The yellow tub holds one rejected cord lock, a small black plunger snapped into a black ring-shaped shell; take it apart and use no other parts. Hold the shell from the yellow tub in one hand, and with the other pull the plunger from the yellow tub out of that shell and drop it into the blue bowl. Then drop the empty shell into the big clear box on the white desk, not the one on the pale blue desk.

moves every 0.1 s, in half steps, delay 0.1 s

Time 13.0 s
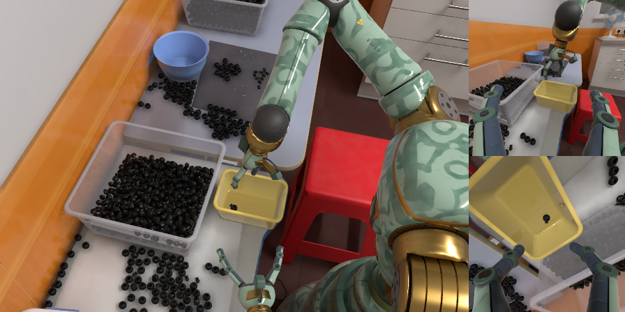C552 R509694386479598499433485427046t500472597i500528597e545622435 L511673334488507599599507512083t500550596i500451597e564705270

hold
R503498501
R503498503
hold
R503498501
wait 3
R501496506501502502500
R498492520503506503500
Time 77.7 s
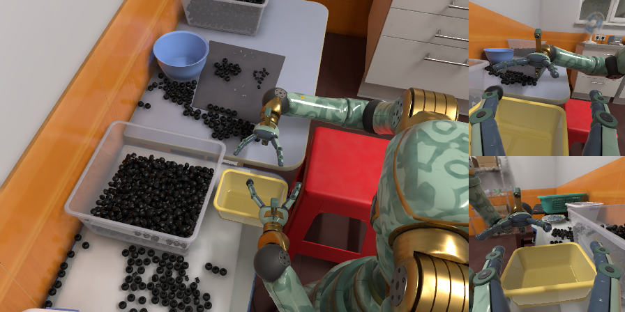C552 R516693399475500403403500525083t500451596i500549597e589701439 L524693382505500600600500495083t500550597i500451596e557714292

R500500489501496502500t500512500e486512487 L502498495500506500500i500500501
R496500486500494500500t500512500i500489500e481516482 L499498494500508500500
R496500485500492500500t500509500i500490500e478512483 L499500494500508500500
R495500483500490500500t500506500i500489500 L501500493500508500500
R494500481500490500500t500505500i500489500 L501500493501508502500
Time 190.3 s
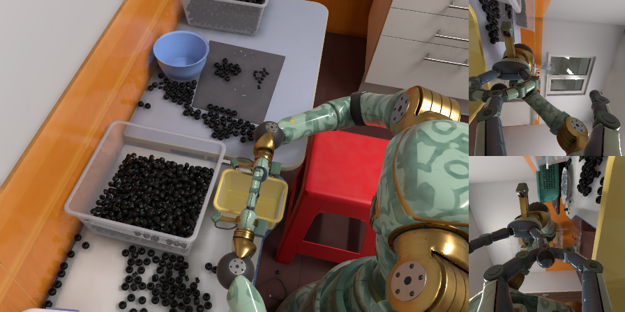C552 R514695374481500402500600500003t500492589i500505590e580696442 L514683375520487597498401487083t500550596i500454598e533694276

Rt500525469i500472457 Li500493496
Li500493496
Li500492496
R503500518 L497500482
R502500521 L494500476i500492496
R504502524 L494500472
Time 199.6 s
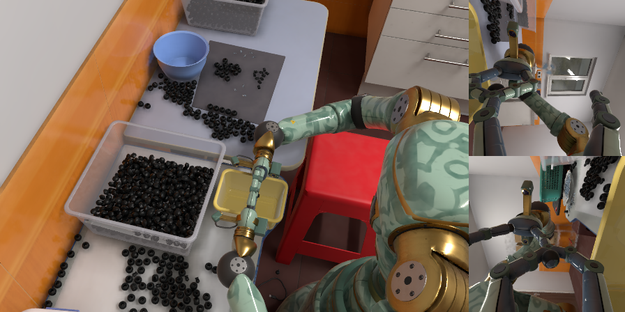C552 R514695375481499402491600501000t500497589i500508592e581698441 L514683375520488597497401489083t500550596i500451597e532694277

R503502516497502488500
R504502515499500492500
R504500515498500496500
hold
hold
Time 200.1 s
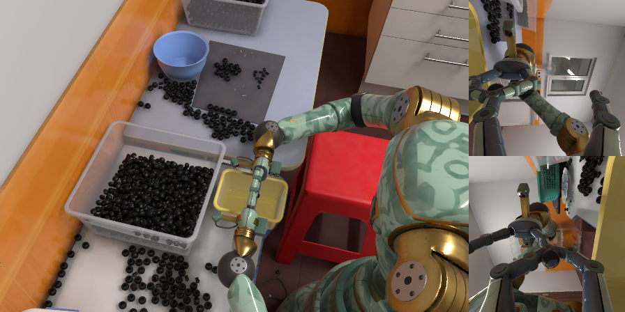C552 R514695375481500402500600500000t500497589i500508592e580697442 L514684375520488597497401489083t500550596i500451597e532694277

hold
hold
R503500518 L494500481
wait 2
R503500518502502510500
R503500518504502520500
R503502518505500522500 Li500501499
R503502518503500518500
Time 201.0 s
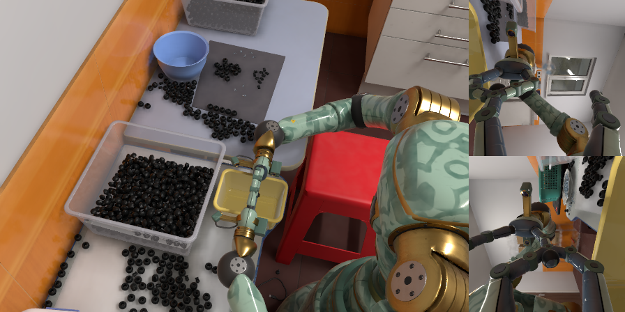C552 R514695375480499402493600501001t500496589i500508592e581698441 L514684375520488597497401488083t500550596i500452597e532694277

R503502518500502496500
R503502518494502470500
R503500518490500456500
R503500518492500460500 Li500501499
R503502518499500492500
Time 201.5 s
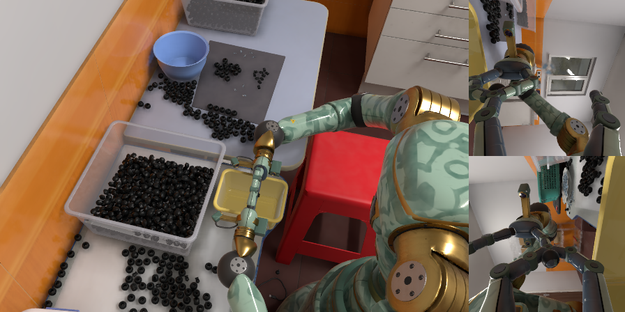C552 R514695375481499402504600498001t500496589i500508592e580697442 L514684375520488597497401488083t500550596i500452597e533694277

R505502517504502524500e508498503 Li500500499
R504500515509502542500
R503500518508502540500
R503502518501500508500
R503502518493500475500 Li500499498
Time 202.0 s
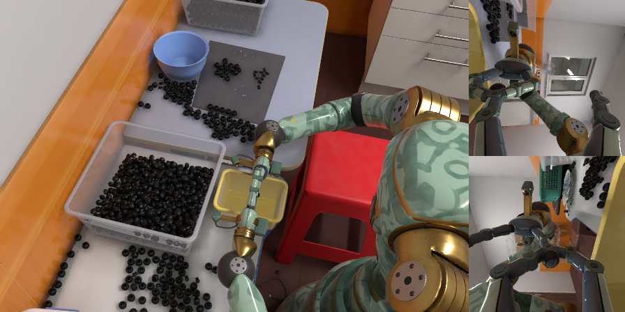C552 R514695375481500402491600501001t500496590i500508592e581697442 L514683375520488597497401488083t500550596i500452598e532694277

R503500518491500458500
R503500516492502460500
R504500515499502492500
R505502517507500525500
R505502517509500542500
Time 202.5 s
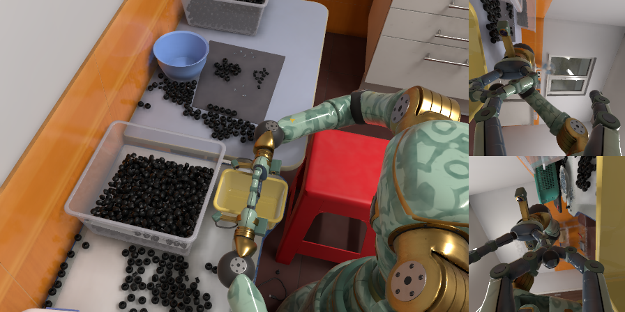C552 R514695375480499402510599497001t500496590i500508592e580696443 L514683375520488597497401488083t500550596i500452597e532694277

R503500518508502540500 Li500499498
R503500518502502510500
R503500518493500475500
R503502518491500458500 Li500498498
R503502516491500458500
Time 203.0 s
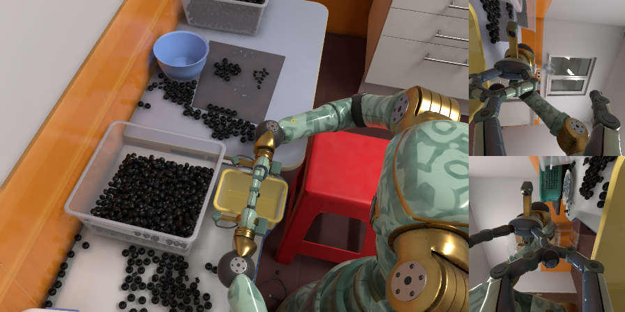C552 R514695375481499402496600500001t500496590i500508592e580697442 L514683375520488597497401488083t500550596i500452597e532694277

R505500517497500482500
R505500517503502507500
R505500517504502520500
R503500518504500520500
R503502518504500514500
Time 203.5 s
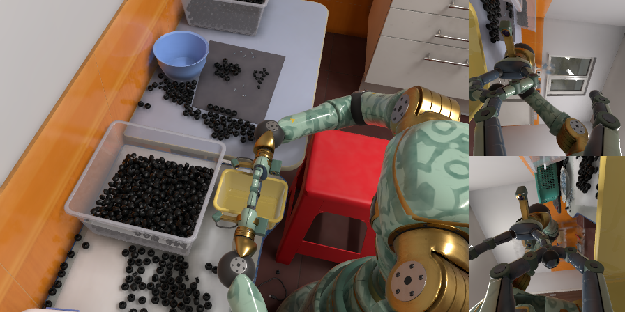C552 R514695375480499402506600498001t500496590i500508592e580696443 L514683375520488597497401488083t500550596i500452597e532694277

hold
hold
Li500498497
R503500516499502498500 Li500497497
R503500516497502493500
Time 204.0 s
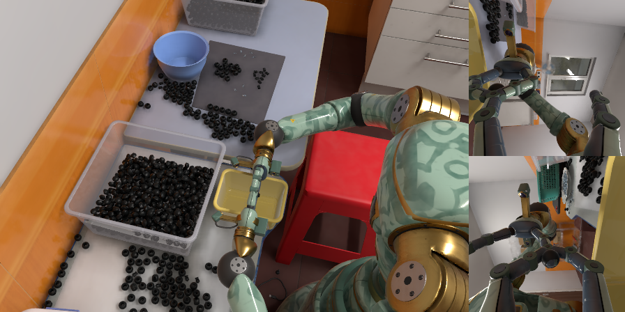C552 R514695375481500402500600500001t500496590i500508592e580697442 L514683375520488597497401488083t500550596i500451597e532694277

R505500517496500486500
R505500517497500482500
R503500518497500482500
R503500518496500480500
R505500517497502482500
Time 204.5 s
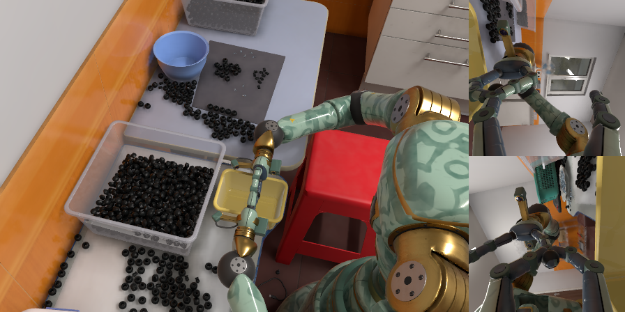C552 R514695375481500402513599497001t500496590i500508592e580696443 L514683375520488597497401488083t500550596i500451597e532694277

R505500517497502488500
hold
hold
R504500515503500516500
R504500515506500530500
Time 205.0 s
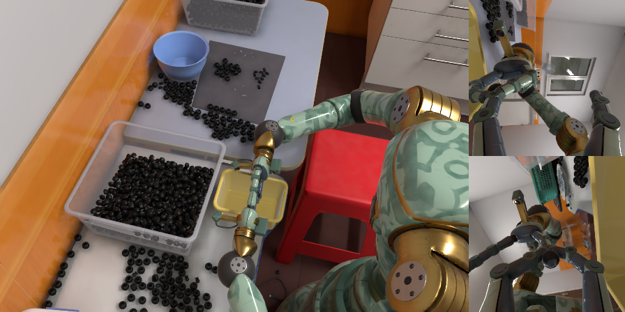C552 R514695375480499402519598496001t500496590i500508592e580695443 L514683375520488597496401488083t500550596i500451597e532694277

R503500518507502536500
R503500518508502538500 Li500497498
R503500518508502538500
R503500518508500534500 Li500497498
R505502517505500522500
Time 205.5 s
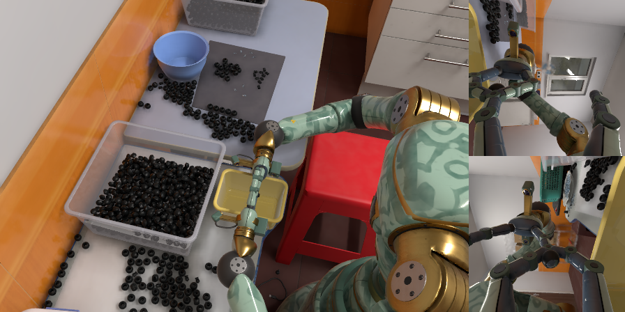C552 R514695375480499402486599502001t500496590i500508592e581698441 L514683375520488597497401488083t500550596i500451597e532694277

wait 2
R503500516
hold
Li500497497
R503500518
R503498518 L494502481
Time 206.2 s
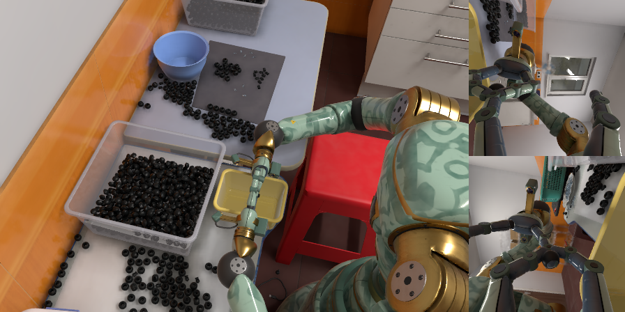C552 R514695375481499402480598503001t500496589i500508592e581699440 L514683375520488597497401488083t500550596i500451597e533694277

R504496520
hold
R503496518 L494504481
R503496518
Li500495496
Li500494496
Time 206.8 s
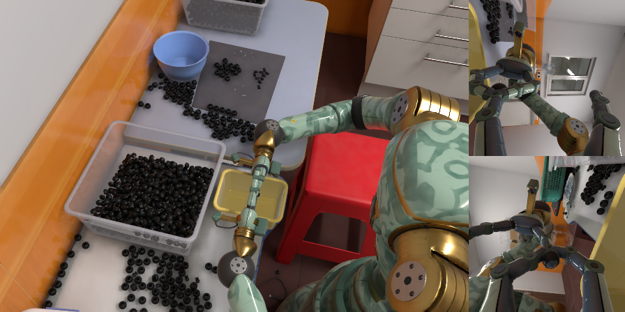C552 R514694375481500402480598504001t500496590i500508592e581698441 L514684375520488597497401488083t500550596i500453598e533695277

R505496517 Li500493495
hold
R503496518499502498500 Li500492495
R503498518496502480500 L493504479
R503498518490500461500 Li500491494
R503498518488500453500 Li500490494
R503496518490500456500
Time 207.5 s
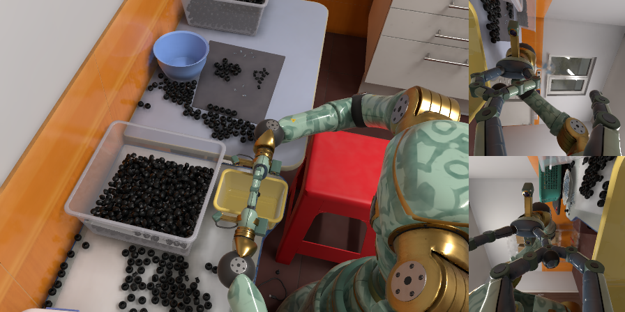C552 R514694375481499402499600500002t500496590i500509592e581697442 L514684375520488597497401488083t500550596i500454598e533694277

R505496517498500490500 Li500489494
R505496517506502528500e508496503 Li500488493
R505498517509502546500
R505498517508500544500
R503498518502500510500 Li500487492
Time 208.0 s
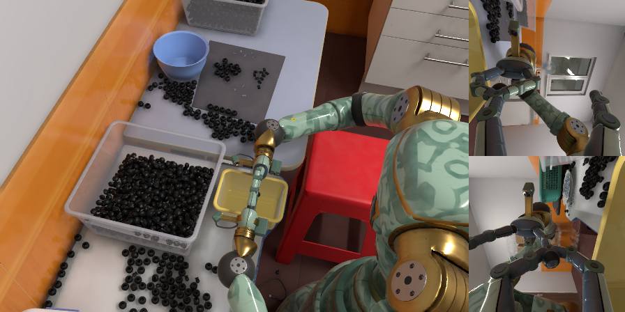C552 R514694375481500402489599502001t500496590i500509592e581697442 L514684375520488597497401488083t500550596i500453598e533694277

R503496518494500472500
R503496518489500455500 Li500487492
R505496517489502455500
R505498517495502478500 Li500486491
R505496517501500506500 Li500485491
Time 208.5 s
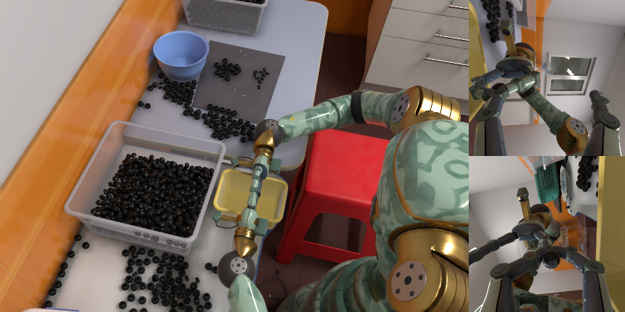C552 R514694375480500402513599497002t500496590i500509592e580696443 L514684375520488597496401488083t500550596i500454598e533694277

R505496517504500520500
R505496517505500522500 Li500484490
R505498517502500514500i500469451
Li500484490
Li500484490
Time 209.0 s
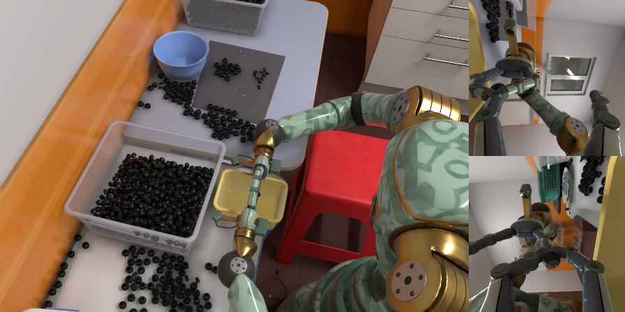C552 R514694375481499402500600499001t500497590i500509592e580696442 L514684375520488597497401488083t500550596i500452598e533694277

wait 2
R504496515 L492504482i500484489
R504496514 L493504483
R503496512 L494504485i500484489
R504498509
L494504487i500484490
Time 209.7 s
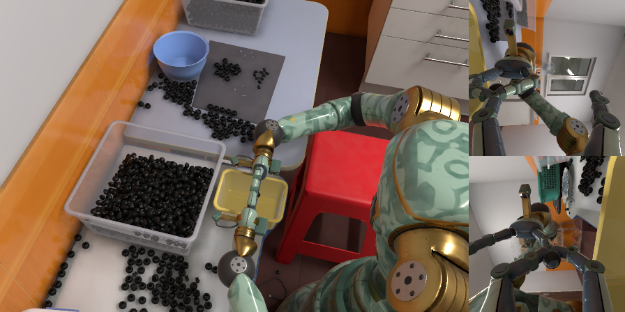C552 R514694375481500402500600500001t500497589i500509592e580697442 L514683376520488597497401488083t500550596i500451597e532694277

R503496507 L495504489
R502496506 L496504491i500486491
L496504491
R503496503t500519472i500468452 L497504493i500488492
Li500489492
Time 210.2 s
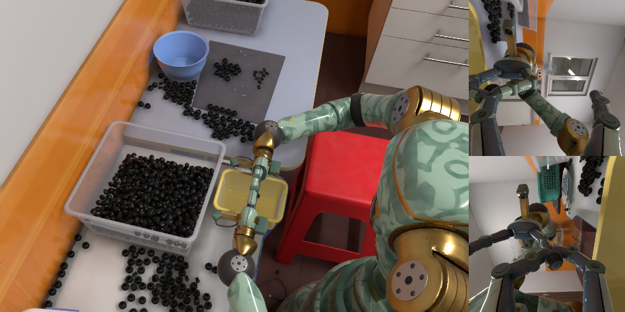C552 R514695375481500402500600500000t500499588i500509592e580697442 L514683376520489597497401490083t500550596i500448596e532694277

R503496503 L497502493i500490493
hold
Li500492494
Rt500519473 Li500493495
Rt500519474i500467456
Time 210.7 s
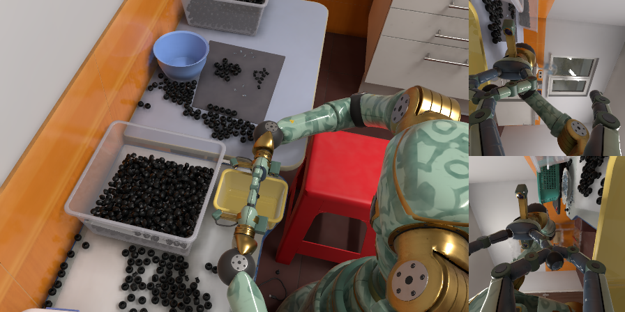C552 R513695375481500402500600500000t500499587i500510592e580697442 L514683376520490598497400491083t500550596i500447595e531693277

Rt500514481i500470467 Li500493496
Rt500501491i500484483 Li500494496
Rt500487497i500504492 Li500494497
Rt500485498i500508493 Li500493496
Rt500486499i500508494
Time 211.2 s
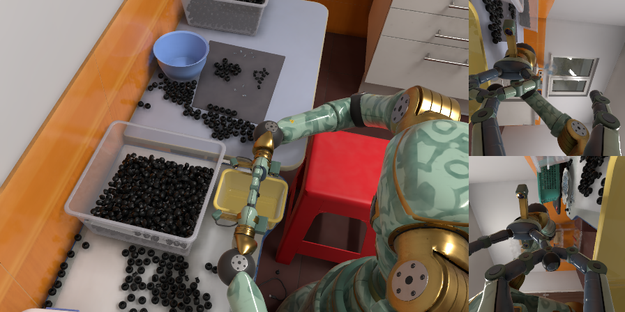C552 R513695375481499402500600500003t500495587i500509590e580697442 L514683376520490598497400491083t500550596i500451596e531693277

Rt500493500i500504494 L500502496
Rt500499500i500500495
Rt500502500 Li500495497
Rt500502499i500497498 Li500496498
Ri500496499 Li500497499
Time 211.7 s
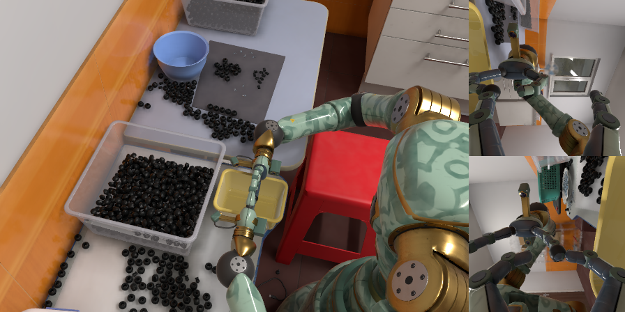C552 R514695375481499402500600499028t500482585i500521583e580697442 L514684375519491598498400492083t500550596i500447595e531693276

Ri500495500
Ri500494500 Li500498500
Ri500494500 Li500498500
Ri500494501 Li500498499
Ri500494501 Li500498499
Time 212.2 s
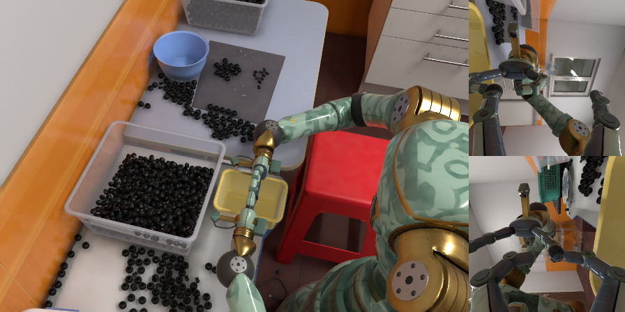C552 R514695375481499402500600499025t500483584i500519583e580697442 L513684375519492598498400492083t500550596i500449596e531692276

Ri500494501
hold
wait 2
Ri500496500
Li500495497
hold
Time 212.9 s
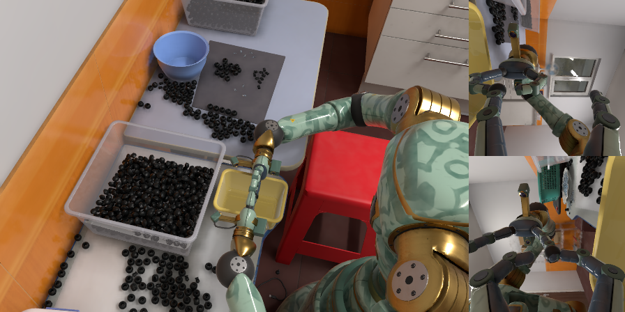C552 R514695375481499402500600499022t500483584i500516585e580697442 L513684375519492598498400492083t500550596i500452598e531692276

hold
Ri500497500
R501498493 L502498499i500494497
R501498491 L502496499503500501500
R500498489502500499500 Li500494497
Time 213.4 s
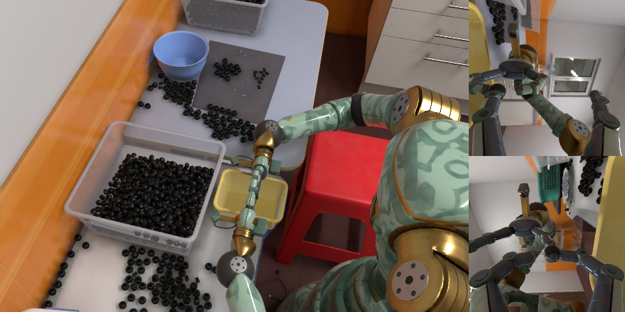C552 R514695375481499402500600499022t500483584i500516585e580697442 L513684375519492598498400492083t500550596i500452597e531692276

R500498489 L504496500
R500498489i500498500 L504496500504500498500
R501500491 L502496499i500495498
Li500496499
Li500498500
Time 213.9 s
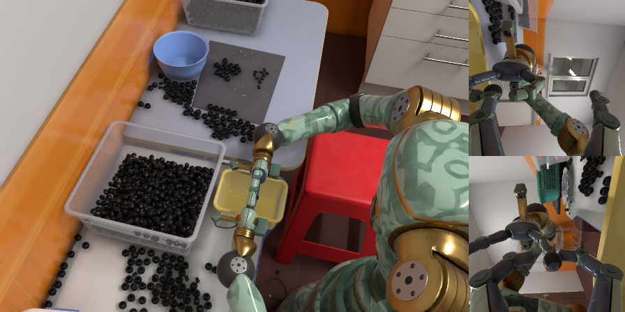C552 R513695373481500402500600500021t500483584i500515585e579697441 L514683375519490598498401490083t500550596i500448595e532693276

hold
Ri500500499 Li500501500
Li500501500
Rt500505500i500494499 Li500502500
Ri500495500 Li500501501
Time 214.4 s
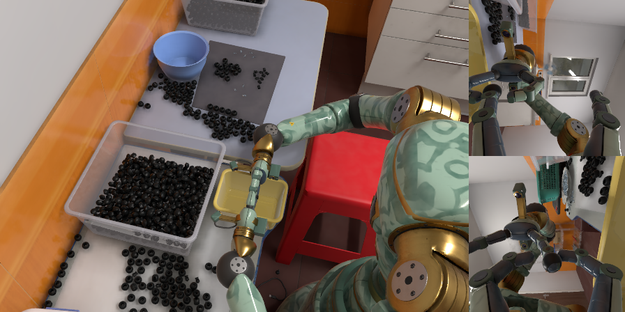C552 R513695372481500402500600500021t500483584i500515585e579697441 L514683375519490598498401490083t500550596i500448596e532693276

R502500499 Li500501501
Rt500503500i500501500
Li500501500
Rt500503500
Rt500503500
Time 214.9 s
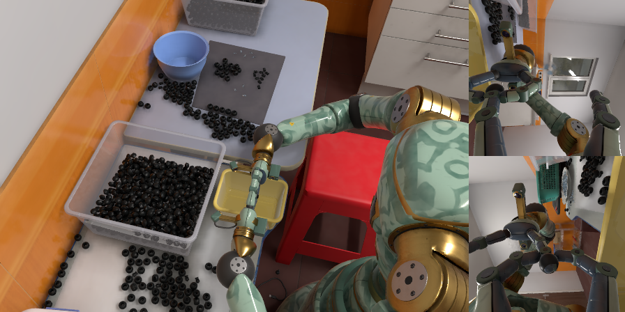C552 R513695372481500402500600500012t500489584i500512585e579698441 L514683375519490598498401490083t500550596i500450597e532693276

Rt500504500
Rt500504500
Rt500504500
Li500502501
Rt500504499
Li500504502
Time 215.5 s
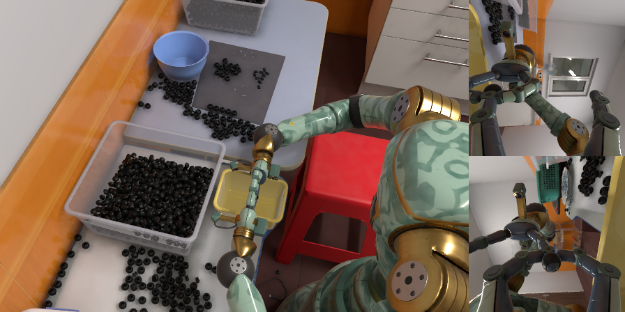C552 R513695372481500402500600500010t500493585i500514585e579697441 L514683375519490598498401490083t500550596i500449596e532693276

R503500503t500504499 L501498497
Rt500504499 L502498495
R502500506t500501498 Li500505502
R502500506t500508492i500487493 L500498496i500505502
R503500507t500515484i500478483 L500498496i500505502
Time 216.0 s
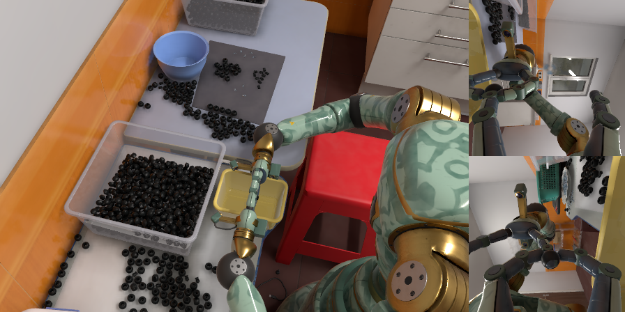C552 R513695373481500402500600500011t500492587i500514585e579697441 L514683374519489598498401490083t500550596i500450596e532693276

R503498507t500520477i500475475
R504500509i500476477 L501496493
R503500512t500521477i500477478 L498498490
R503500512t500522476 Li500499500
R504500514t500522475 L499498487i500497499
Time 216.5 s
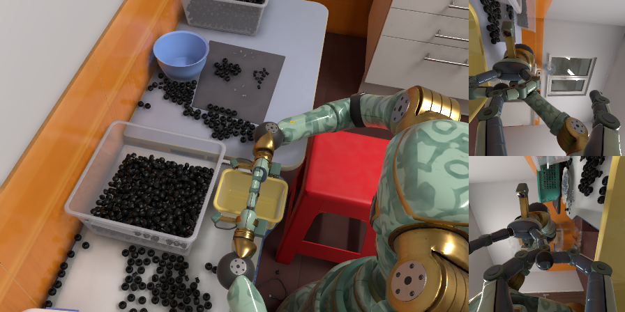C552 R514695374481500402500600500005t500492588i500508582e580697442 L514683375520488597498401488083t500550596i500456599e533694276

R504502514t500522474i500478479 L498496486i500496499
R504502515 Li500495498
R503502518 L496498485i500494498
Rt500523472i500478476 Li500494497
Li500493497
